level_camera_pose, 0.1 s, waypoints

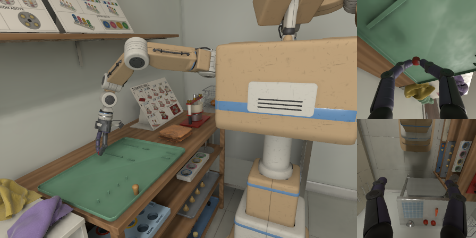R 481 189 1032, 0 100 0, -88 0 47, 126, tips 0 -74 146, 0 74 147. L -371 438 884, -25 95 -19, 60 0 -80, 13, tips 0 14 146, 0 -15 147. Base. Camera 518, -2 33 94, 100 5 0
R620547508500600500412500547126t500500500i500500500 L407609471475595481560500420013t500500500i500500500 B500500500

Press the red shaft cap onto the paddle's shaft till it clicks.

L411606477474595482556500417000t500490496i500515494
